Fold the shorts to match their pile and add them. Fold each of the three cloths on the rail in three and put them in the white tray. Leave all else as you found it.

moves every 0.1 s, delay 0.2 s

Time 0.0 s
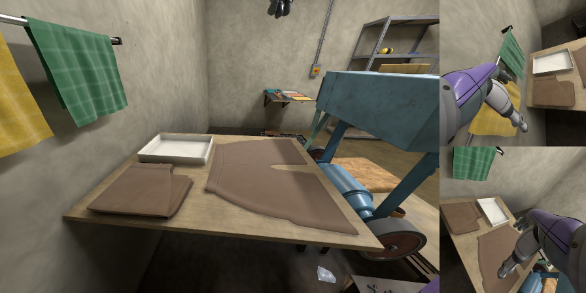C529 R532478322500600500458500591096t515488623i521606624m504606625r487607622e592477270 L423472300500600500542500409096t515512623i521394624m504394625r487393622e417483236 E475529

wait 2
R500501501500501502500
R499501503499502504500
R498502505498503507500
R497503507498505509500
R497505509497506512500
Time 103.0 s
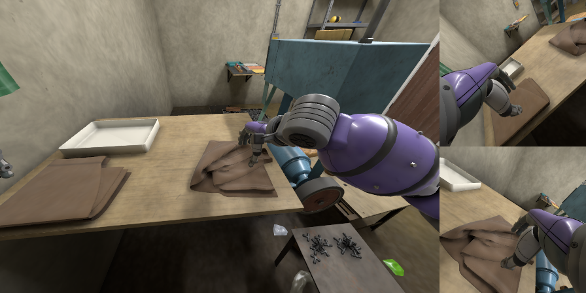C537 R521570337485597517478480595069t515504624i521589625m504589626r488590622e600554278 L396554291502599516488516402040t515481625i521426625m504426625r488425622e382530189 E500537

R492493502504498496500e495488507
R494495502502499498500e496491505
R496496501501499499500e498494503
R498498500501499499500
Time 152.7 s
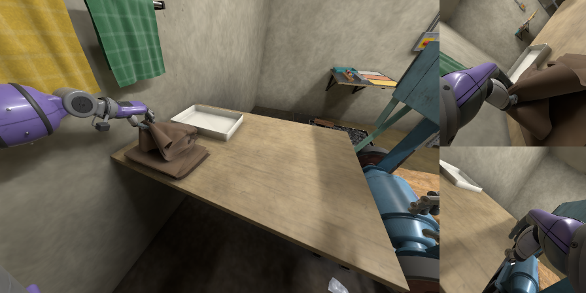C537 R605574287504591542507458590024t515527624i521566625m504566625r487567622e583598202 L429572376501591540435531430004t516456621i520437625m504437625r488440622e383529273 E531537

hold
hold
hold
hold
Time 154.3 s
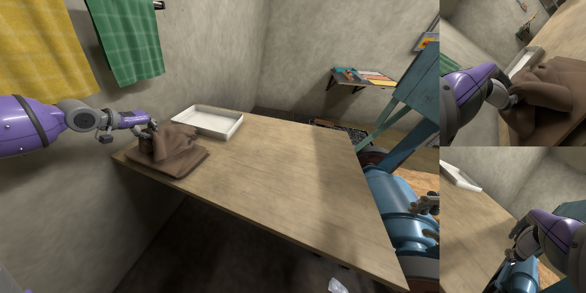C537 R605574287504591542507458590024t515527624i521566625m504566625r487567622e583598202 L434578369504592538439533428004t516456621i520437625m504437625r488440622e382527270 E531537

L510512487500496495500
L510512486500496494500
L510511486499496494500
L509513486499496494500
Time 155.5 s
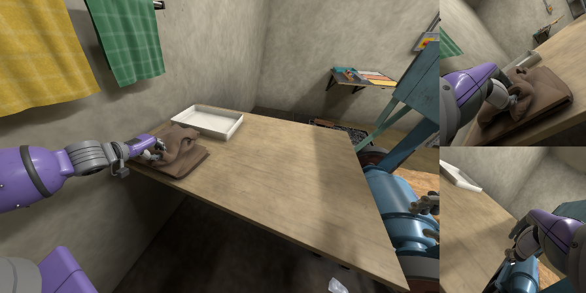C537 R604574287504591542507458590024t515527624i521566625m504566625r487567622e584597202 L445591354518589541462545419005t516456621i520436625m504436625r488439623e380544258 E531537

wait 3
L499506499498500500500
hold
hold
L499499502
L499492505497500501500
L499484510496500502500
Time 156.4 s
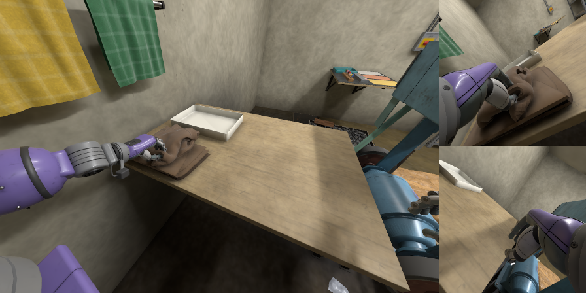C537 R604574287504591542507458590024t515527624i521566625m504566625r487567622e584597202 L445591354519589541462545419005t516456621i520436625m504436625r488439623e380545258 E531537

L500477515495500502500
L503473518496500501500m500509497e502486519
L505470519497500501500
L506470520498500501500
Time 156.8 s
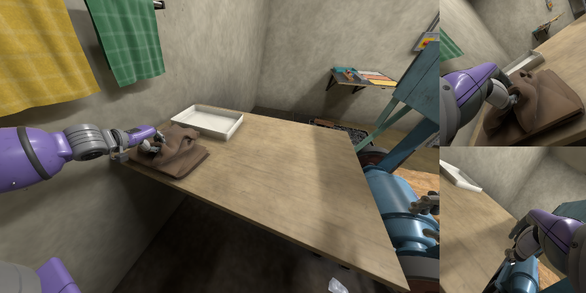C537 R605574287504591542507458590024t515527624i521566625m504566625r487567622e584598202 L445583359517592536462540417004t516456620i520437625m504437625r488440622e380538263 E531537

L506471521498500501500
L507471523
L507472523499500501500
L508473523499500501500
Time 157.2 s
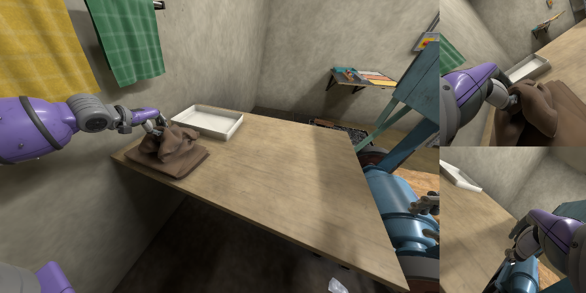C537 R605574287504591542507458590024t515527624i521566625m504566625r487567622e583598202 L447571368516593533461537415004t516456621i520437625m504437625r488440622e383534272 E531537

L508473522499499501500
L508473521499499501500
L509472520498500501500
L511471518498500501500
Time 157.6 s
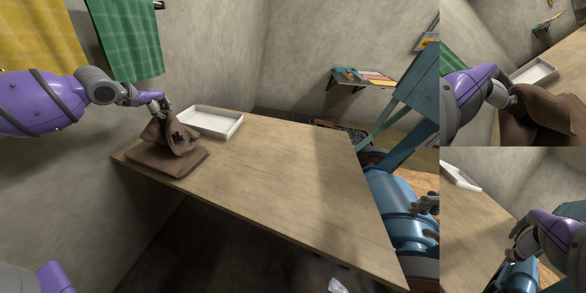C537 R605574287504591542507458590024t515527624i521566625m504566625r487567622e583598202 L451559377515594531461534414004t516456621i520437625m504437625r488440622e387533282 E531537

L514469516498500501500
L518467513498500502500
L522467511498500502500
L524471509498499501500t502481491
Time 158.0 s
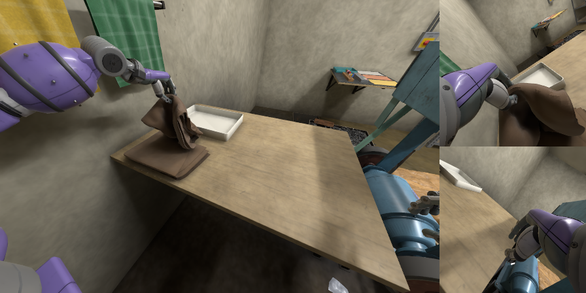C537 R605574287504591542507458590024t515527624i521566625m504566625r487567622e583598202 L456547385514595527460531413004t516456621i520437625m504437625r488440622e394531293 E531537

L524477507498499501500i500517494e522488520
L523485504
L523491502499500501500r500502499
L526496500
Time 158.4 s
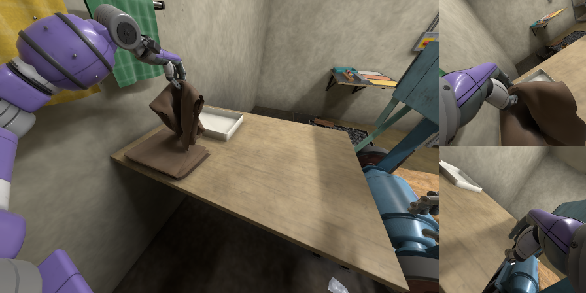C537 R605575287504591542507458590024t515527624i521566625m504566625r487567622e583598202 L466536388512596524460527412004t516456621i520437625m504437625r488440622e403527304 E531537

L528496499
L530497497500500500500m501509496
L531497495499500500500
L534497494
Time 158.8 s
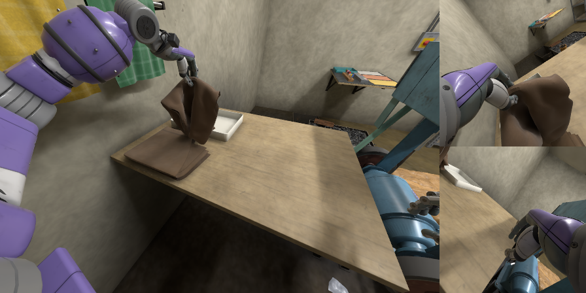C537 R605575287504591542508458590024t515527624i521566625m504566625r487567622e583598202 L477535388511597523460526412004t516457621i520437625m504437625r488441622e410525309 E531537

L536497493e519491510
L537498491500500501500
L539497488
L538498487499500500500
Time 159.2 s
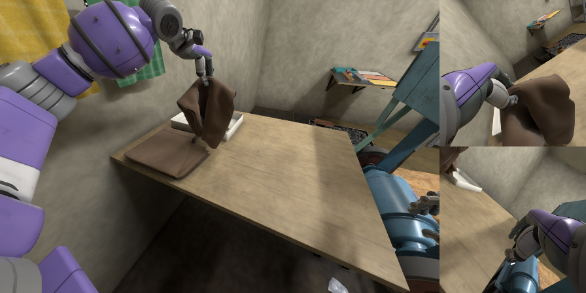C537 R605574287504591542507458590024t515527624i521566625m504566625r487567622e583597202 L492534386511597522460525412004t516457621i521438625m505437625r488441622e418522314 E531537

L535499487t502480490
L530499488
L522499491
L511499495
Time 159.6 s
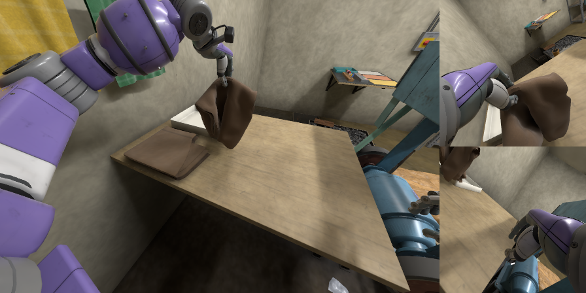C537 R605574287504591542507458590024t515527624i521566625m504566625r487567622e584597202 L507533380510597521460523411004t516457621i521438625m505437625r488441622e427519318 E531537

L504499498
hold
hold
hold
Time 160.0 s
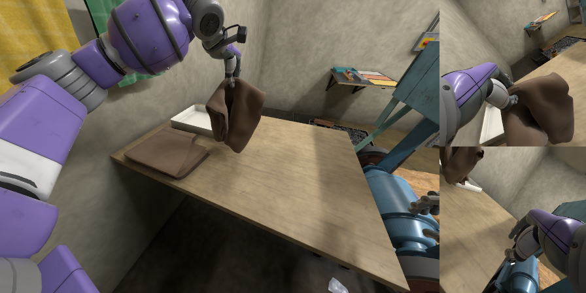C537 R605574287504591542507458590024t515527624i521566625m504566625r487567622e584597202 L512533379510597521460524411004t516457621i521438625m505437625r488441622e431519320 E531537

hold
hold
hold
hold
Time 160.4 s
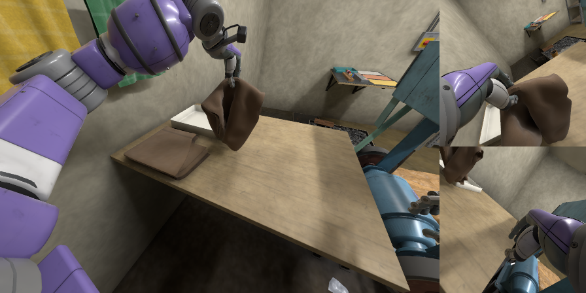C537 R605574287504591542507458590024t515527624i521566625m504566625r487567622e583597202 L512533379510597521460524411004t516457621i521438625m505437625r488441622e431519320 E531537

hold
hold
hold
hold
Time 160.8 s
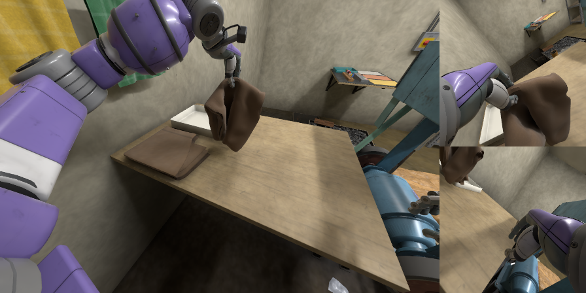C537 R605574287504591542507458590024t515527624i521566625m504566625r487567622e583598202 L512533379510597521460524411004t516457621i521438625m505437625r488441622e431519320 E531537

hold
hold
hold
hold
